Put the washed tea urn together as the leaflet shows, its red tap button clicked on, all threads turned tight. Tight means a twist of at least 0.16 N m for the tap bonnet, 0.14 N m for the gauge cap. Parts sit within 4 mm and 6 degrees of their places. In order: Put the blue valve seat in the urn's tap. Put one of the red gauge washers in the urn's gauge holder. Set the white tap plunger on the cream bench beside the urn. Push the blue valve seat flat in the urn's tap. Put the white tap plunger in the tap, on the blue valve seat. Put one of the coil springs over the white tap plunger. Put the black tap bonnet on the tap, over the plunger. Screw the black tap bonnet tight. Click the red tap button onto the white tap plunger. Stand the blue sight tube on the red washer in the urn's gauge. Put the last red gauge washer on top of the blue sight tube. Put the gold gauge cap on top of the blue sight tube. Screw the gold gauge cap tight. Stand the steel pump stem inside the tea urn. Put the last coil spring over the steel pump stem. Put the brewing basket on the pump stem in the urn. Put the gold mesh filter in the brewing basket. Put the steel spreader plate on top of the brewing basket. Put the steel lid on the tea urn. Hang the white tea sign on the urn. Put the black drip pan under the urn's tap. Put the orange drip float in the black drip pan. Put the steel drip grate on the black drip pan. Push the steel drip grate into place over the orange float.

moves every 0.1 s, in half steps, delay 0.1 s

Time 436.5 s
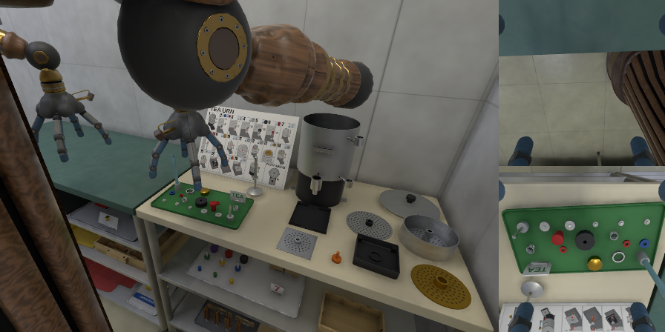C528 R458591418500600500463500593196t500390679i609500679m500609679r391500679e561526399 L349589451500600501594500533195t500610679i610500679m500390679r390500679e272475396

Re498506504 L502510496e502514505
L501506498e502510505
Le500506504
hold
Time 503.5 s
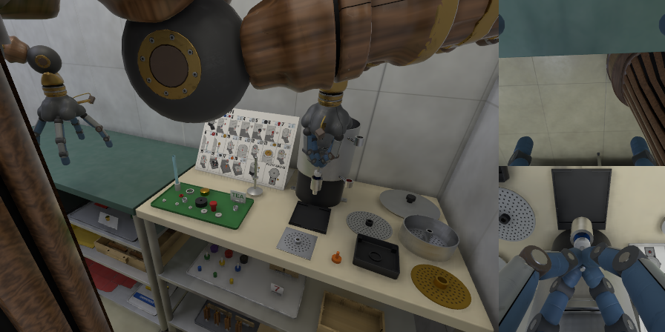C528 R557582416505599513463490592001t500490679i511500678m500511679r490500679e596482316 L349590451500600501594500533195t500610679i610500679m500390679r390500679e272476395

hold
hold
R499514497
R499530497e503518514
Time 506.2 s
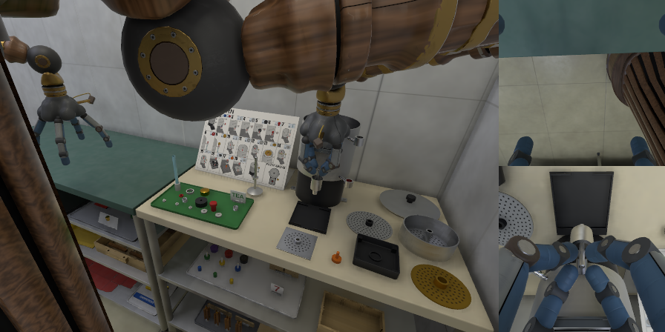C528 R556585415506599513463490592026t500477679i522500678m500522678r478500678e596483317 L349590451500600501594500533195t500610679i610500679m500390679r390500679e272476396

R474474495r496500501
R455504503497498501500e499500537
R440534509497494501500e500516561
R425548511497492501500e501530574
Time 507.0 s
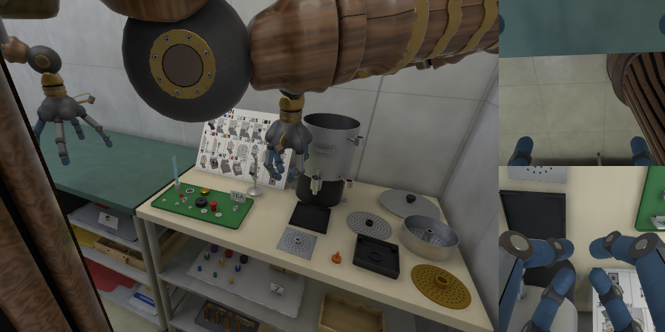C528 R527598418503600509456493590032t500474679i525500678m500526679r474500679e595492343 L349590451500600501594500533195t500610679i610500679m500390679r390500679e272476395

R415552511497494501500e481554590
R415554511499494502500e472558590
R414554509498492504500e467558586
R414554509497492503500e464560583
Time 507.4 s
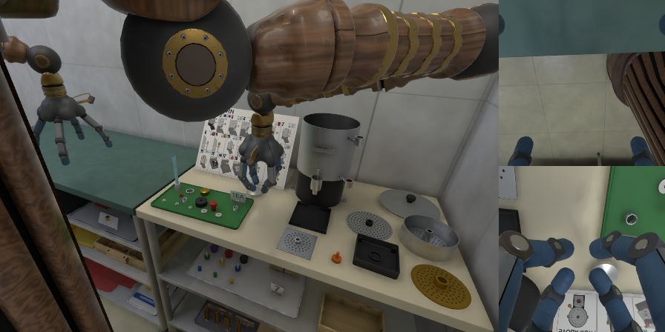C528 R508610421501600507452495587032t500474679i525500678m500526679r474500679e589504363 L349590451500600501594500533195t500610679i610500679m500390679r390500679e272476395

R420550509497494503500e461558577
R436540507498494504500e467542557
R455526503
R478512499
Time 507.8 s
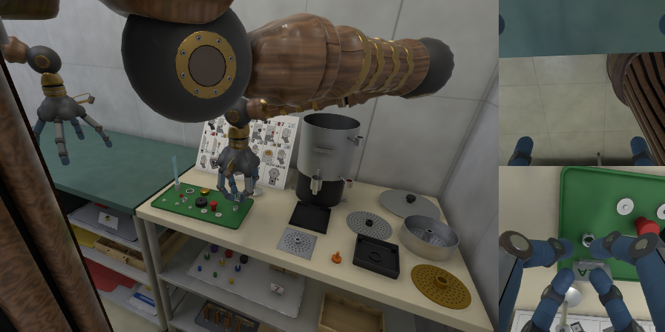C528 R493619423500600505448496586032t500474679i525500678m500526679r474500679e582514376 L349590451500600501594500533195t500610679i610500679m500390679r390500679e272476395

hold
hold
hold
R503524499
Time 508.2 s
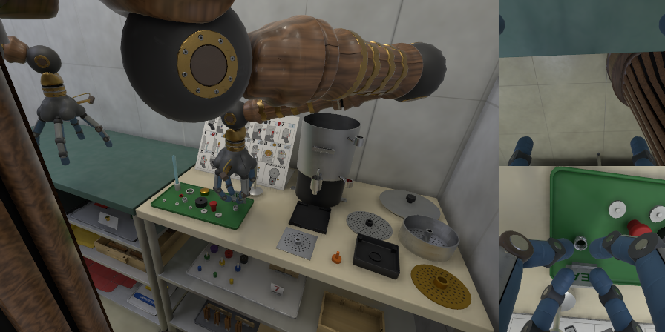C528 R493620423499600505448495585032t500474679i525500678m500526679r474500679e582515377 L349590451500600501594500533195t500610679i610500679m500390679r390500679e272476395

R502546501500498500500
R502550501
R502544501
R503526499
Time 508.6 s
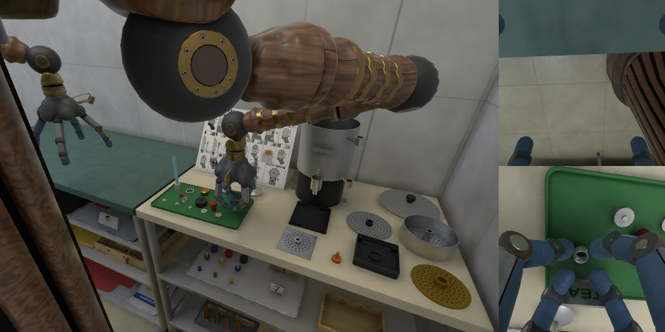C528 R493630424499600505447495585032t500474679i525500678m500526679r474500679e580522377 L349590451500600501594500533195t500610679i610500679m500390679r390500679e272476395

hold
hold
Rt500502500i498500500m500498500r503500499
Rt500504500i496500500m500496500r505500499
Rm500496500r505500500
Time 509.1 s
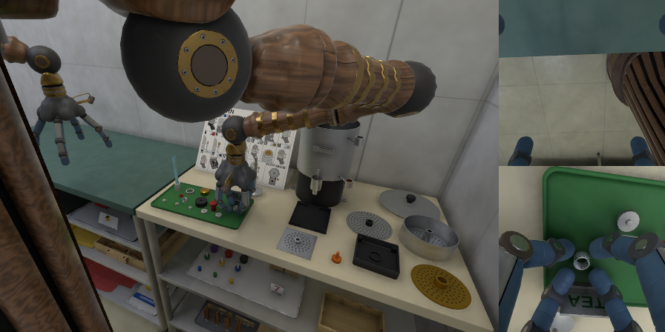C528 R493631424499600505448495585029t500476679i524500679m500524679r476500679e580523377 L349590451500600501594500533195t500610679i610500679m500390679r390500679e272476395

Rt500504500i496500500m500495500r504500500
Rt500504500i495500500m500495500r504500500
Rt500504500m500495500r505500500
Rt500504500i495500500m500495500r505500500
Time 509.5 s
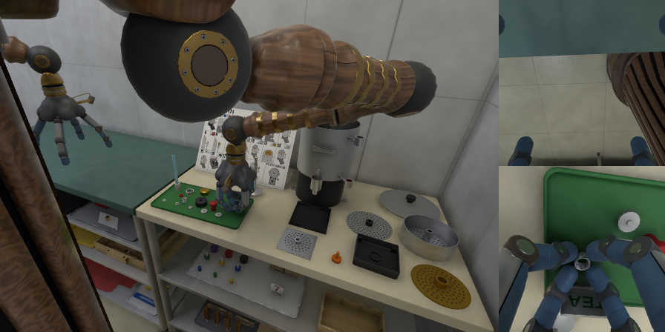C528 R493631424499600505448495585018t500481679i519500679m500519679r481500679e580523377 L349590451500600501594500533195t500610679i610500679m500390679r390500679e272476395

Rt500504500i495500500m500495500r505500500
Rt500501500i499500499m500498499r502500499
Rt500503498i494500496m500494496r506500496
Rt500506495i490500493m500489493r511500493
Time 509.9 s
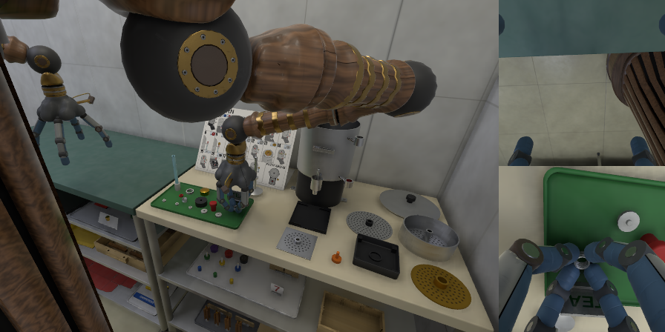C528 R493631424499600505448495585016t500482679i518500679m500517679r483500679e580523377 L349590451500600501594500533195t500610679i610500679m500390679r390500679e272476395

hold
Ri491500495m500491495
Rt500506497
Rr509501495
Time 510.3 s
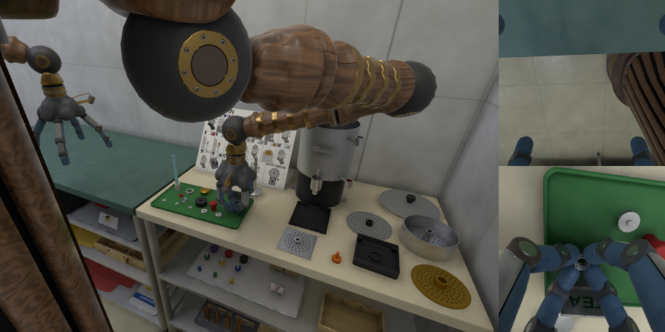C528 R493631424499600505448495585014t500483678i517500678m500516678r484499678e580523377 L349590451500600501594500533195t500610679i610500679m500390679r390500679e272476395

hold
hold
R502476496e501480503
R506450496e508462497
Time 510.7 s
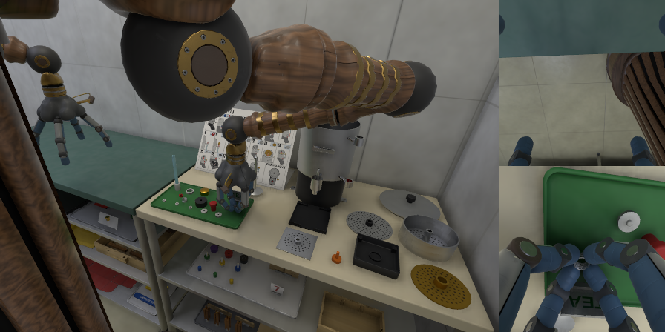C528 R493629424499600505448495585014t500483678i517500678m499516678r483499678e581521377 L349590451500600501594500533195t500610679i610500679m500390679r390500679e272476395

R526438496501502498500e519452480
R547436492503506499500e528448460
R568438490503508497500e535444443
R579442488504508495500e535442434 Le500502504
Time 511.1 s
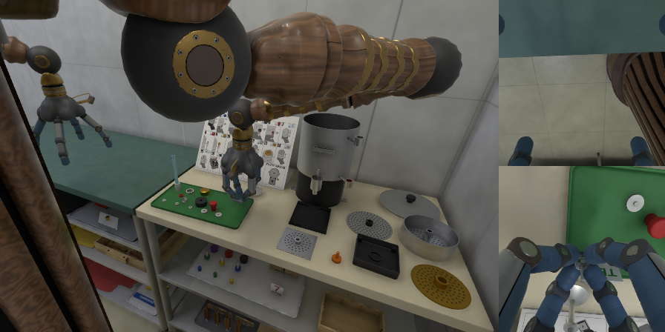C528 R503616423501600507451495587014t500483678i517500678m499516678r483499678e587510369 L349591451500600501594500533195t500610679i610500679m500390679r390500679e272476395

R584442488504508495500e533442427
R584444488504508495500e531442424
R583442490504508495500e523442425
R582442487504508495500e516444426
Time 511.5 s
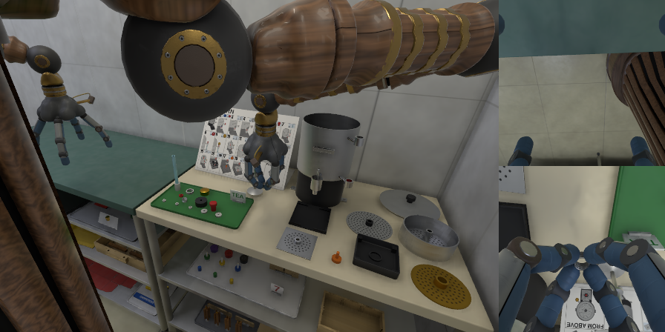C528 R521603421505599510456493589014t500483678i517500678m499516678r483499678e593496351 L349590451500600501594500533195t500610679i610500679m500390679r390500679e272476395

R584442488504508495500e513446423
R584440488504508495500e509446423
R582440487504508495500
R581440489506508496500i492499496m501491495r510501495
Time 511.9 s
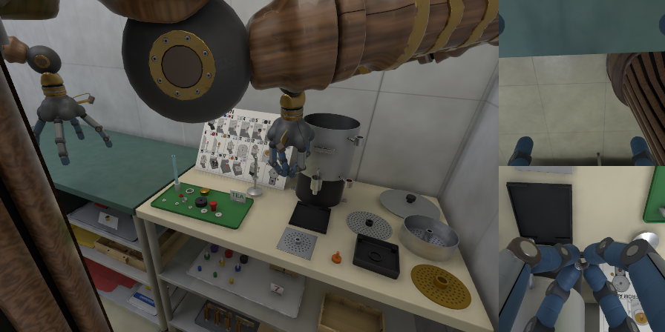C528 R540589418509599513461491592014t500483678i517500678m499516678r483499678e596484333 L349590451500600501594500533195t500610679i610500679m500390679r390500679e272477395

R574442490506508496500
R568448490504508495500e495464446
R551470492503506497500e494474463
R535494495e498494480
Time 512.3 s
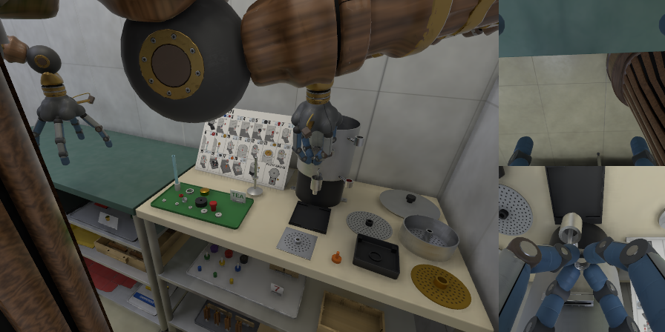C528 R554579417512598517466488593014t500483678i517499678m500516678r484500678e595477319 L349590451500600501594500533195t500610679i610500679m500390679r390500679e272476395

R519518497501502498500
R508530497
R501522498
R499506497
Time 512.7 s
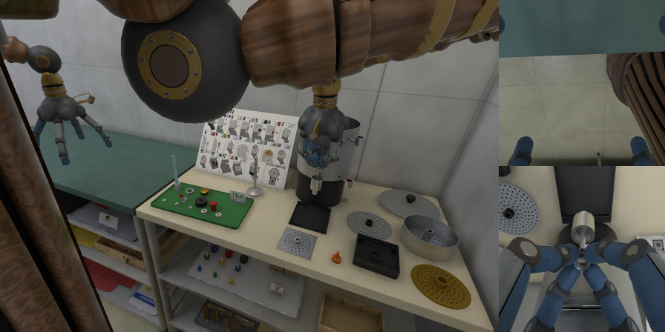C528 R557583417513598517467488594014t500483678i517499678m500516678r484500678e596480319 L349590451500600501594500533195t500610679i610500679m500390679r390500679e272477395

hold
hold
hold
hold
R501512498
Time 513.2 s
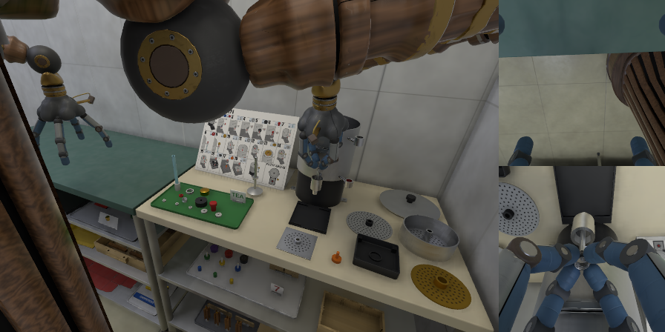C528 R557583417513598517467488594014t500483678i517499678m500516678r484500678e596480319 L349590451500600501594500533195t500610679i610500679m500390679r390500679e272476395

R499524497
R499528497
R501528498
R499526497
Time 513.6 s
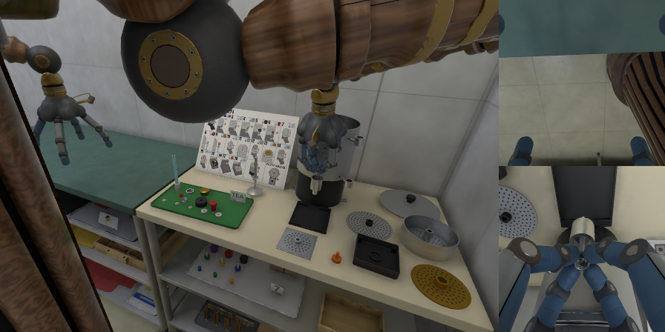C528 R557589417513598517467489594014t500483678i517499678m500516678r484500678e597485320 L349590451500600501594500533195t500610679i610500679m500390679r390500679e272477395

R499522497e502512510
R499512497
R499502497
hold
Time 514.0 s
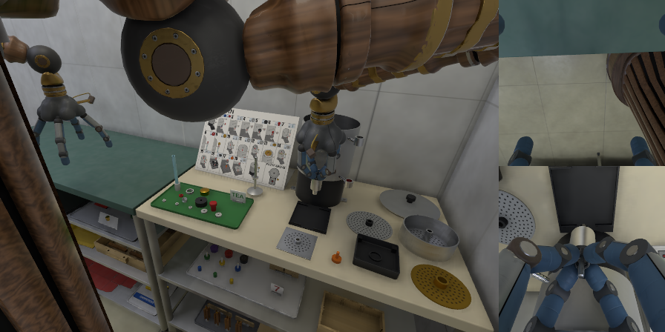C528 R557593417513598517467488594014t500483678i517499678m500516678r484500678e597486321 L349590451500600501594500533195t500610679i610500679m500390679r390500679e272476395

hold
hold
Rt500504498i494499497m501494497r507501497
Rt500501499i498500499m500498499r502500499
Rt500499500i501500500m500501500r499500500
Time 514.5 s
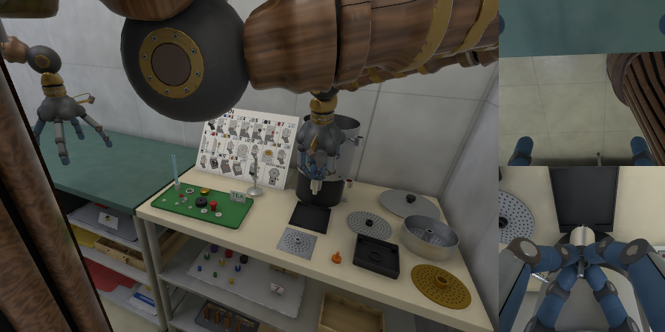C528 R557593417513598517467488594015t500482678i517499678m500517678r483500679e597486321 L349590451500600501594500533195t500610679i610500679m500390679r390500679e272476395

Rt500499500i501500500m500501500r499500500
Rt500498500i502500500m500502500r498500500
Rt500498500i502500500m500502500r498500500
Rt500497500i503500500m500503500r497500500
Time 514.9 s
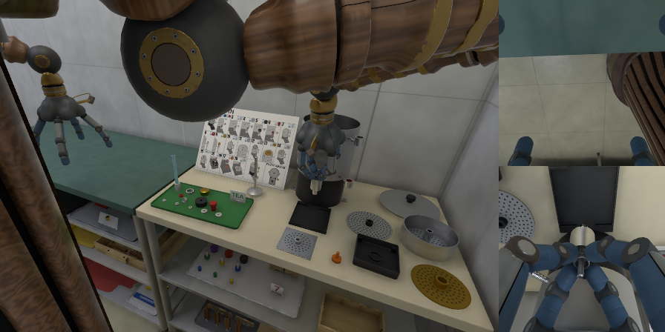C528 R557593417513598517467488594019t500480678i519499678m500519678r481499679e597486321 L349590451500600501594500533195t500610679i610500679m500390679r390500679e272476395

Ri503500500m500504500r496500500
Rt500498500i503501500m500504500
Rt500498500r497500500
hold
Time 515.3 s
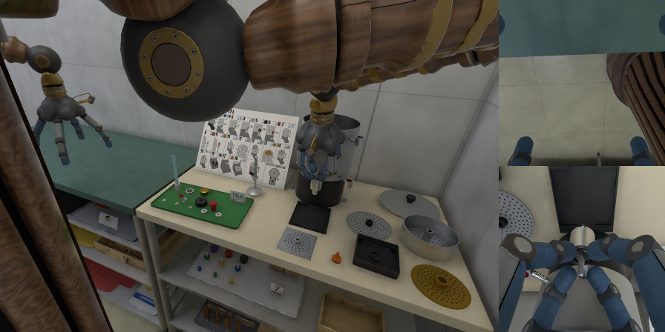C528 R557593417513598517467488594027t500477678i523500678m500523678r477499679e597486321 L349590451500600501594500533195t500610679i610500679m500390679r390500679e272476395

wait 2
R498476495t500496500i505500500m500504500r496501500
R491456490t500490500i510500500m500510500r490501500
R480458491500502500500t500489500i512500500m500511500r489500500
R466472498499502502500t500492501i509500501
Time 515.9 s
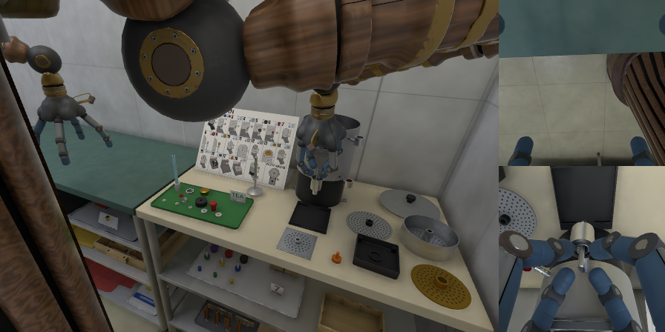C528 R555587416513598517467488594039t500470678i528500678m500528678r471500678e596482319 L349590451500600501594500533195t500610679i610500679m500390679r390500679e272476395

R442498508497504503500e497498553
R424522515497504503500e495516583
R411534519497504503500e494530595
R406536516496506505500e490540600
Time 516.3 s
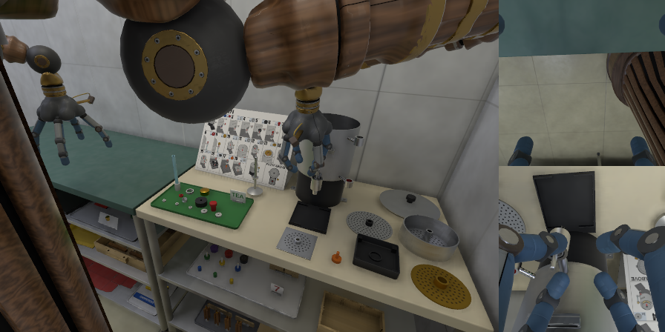C528 R541588418512598514470490595050t500465679i535500679m500534678r465500679e595485335 L349590451500600501594500533195t500610679i610500679m500390679r390500679e272477395

R403536513495506507500e486544598
R403536513497506507500e480546596
R403538513496506505500e474546602
R402538515496506505500e467548601
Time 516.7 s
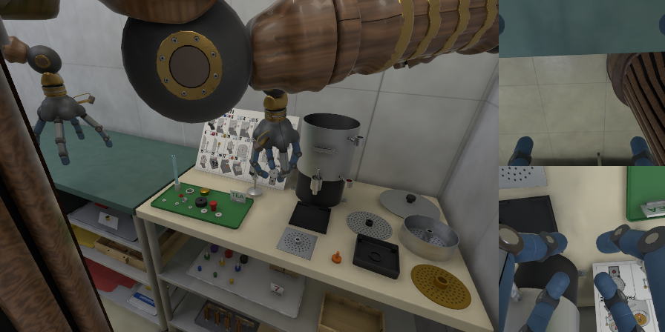C528 R520597422509599510475492597051t500465679i535500679m500535678r465500679e591494357 L349590451500600501594500533195t500610679i610500679m500390679r390500679e272476395

R404536515496506505500
R405536514495508507500
R405536514495506507500e454552587
R405536514498506506500e447550582
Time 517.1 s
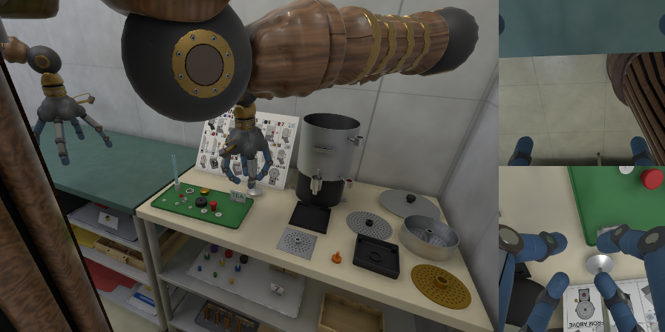C528 R498605425506600506481495598051t500465679i535500679m500535678r465500679e581506378 L349590451500600501594500533195t500610679i610500679m500390679r390500679e272476395

R405536514498506506500e440552579
R405536514496506505500e441552572
R405536514496506505500e436552568
R409534513498506506500e435544561
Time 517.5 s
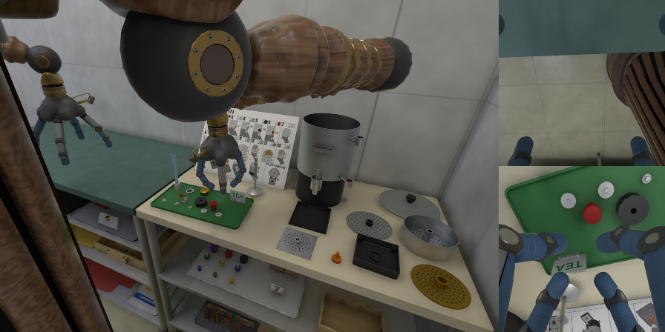C528 R476614429503600502486498599051t500465679i535500679m500535678r465500679e567517395 L349590451500600501594500533195t500610679i610500679m500390679r390500679e272476395

R429526509498504506500
R452518505498504504500
R476510500
hold
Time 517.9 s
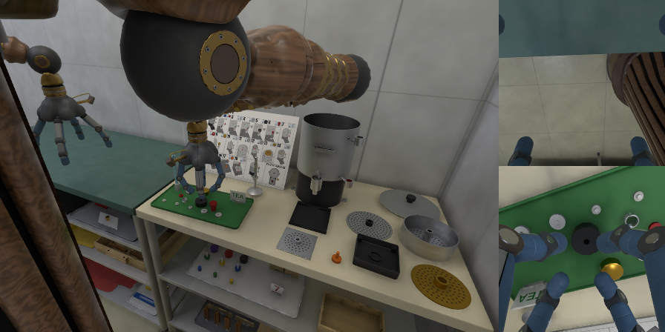C528 R462619431501600500489500599051t500465679i535500679m500535678r465500679e558523403 L349590451500600501594500533195t500610679i610500679m500390679r390500679e272476395

hold
R503498499
hold
hold
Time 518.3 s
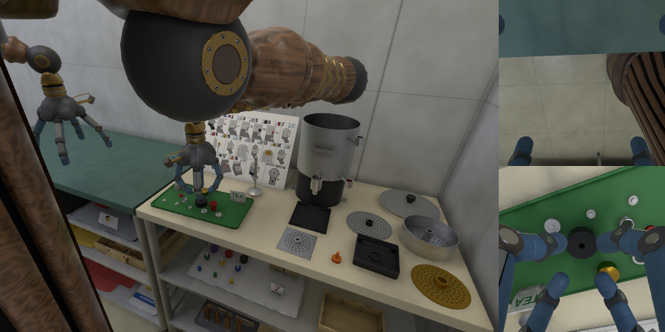C528 R462619431500600500489500599051t500465679i535500679m500535678r465500679e558523402 L349590451500600501594500533195t500610679i610500679m500390679r390500679e272476395

R501522498
R499544497
R500550496499498502500e491528501
R502542496
